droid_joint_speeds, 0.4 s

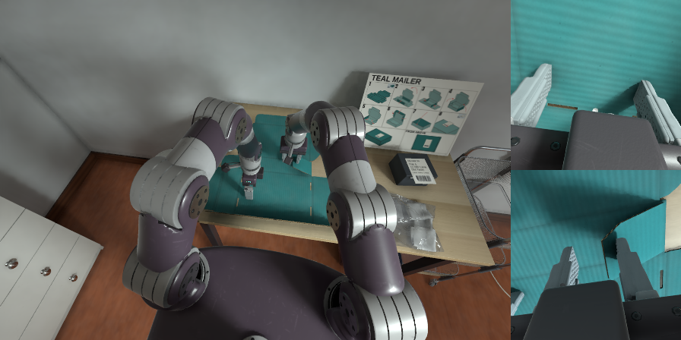R joints -18 66 -4 76 -6 36 21, 568 -40 796, 11 -3 -99, 3 -100 3, 44. L joints -13 37 42 78 0 22 -75, 444 102 755, 0 0 -100, -100 -4 0, 94. Torso joints 670. Base. Camera 10 12 1534, 54 9 -83, 17 -99 0

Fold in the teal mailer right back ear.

[-0.03, 0.18, 0.03, -0.14, 0.08, -0.07, -0.03, 0.53, 0.00, 0.00, 0.00, 0.00, 0.00, 0.00, 0.00, 0.00, 0.000, 0.000, 0.000, 0.000]
